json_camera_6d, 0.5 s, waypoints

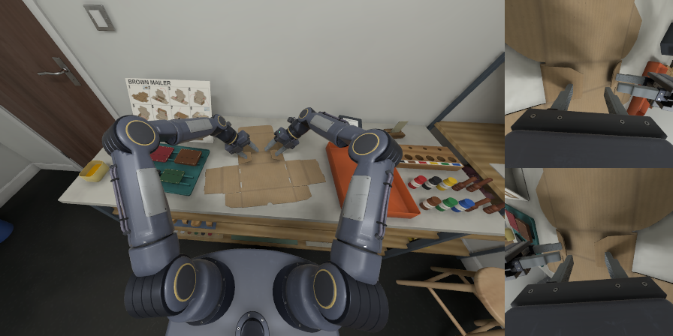R 97 -82 816, -61 53 58, 78 30 55, 60. L -8 -72 808, 61 43 67, 78 -44 -44, 60. Base. Camera 648, 0 -61 -79
{"right": {"position": [0.097, -0.082, 0.816], "rotation": [-0.117, -0.791, 0.601, 0.782, 0.299, 0.546], "gripper": 0.060}, "left": {"position": [-0.008, -0.072, 0.808], "rotation": [-0.107, -0.791, 0.602, 0.783, -0.440, -0.439], "gripper": 0.060}, "base": [0.000, 0.000, 0.000]}

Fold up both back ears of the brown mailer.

{"right": {"position": [0.092, -0.075, 0.825], "rotation": [-0.116, -0.791, 0.601, 0.782, 0.301, 0.546], "gripper": 0.060}, "left": {"position": [-0.004, -0.065, 0.817], "rotation": [-0.108, -0.792, 0.601, 0.783, -0.440, -0.440], "gripper": 0.060}, "base": [0.000, 0.000, 0.000]}
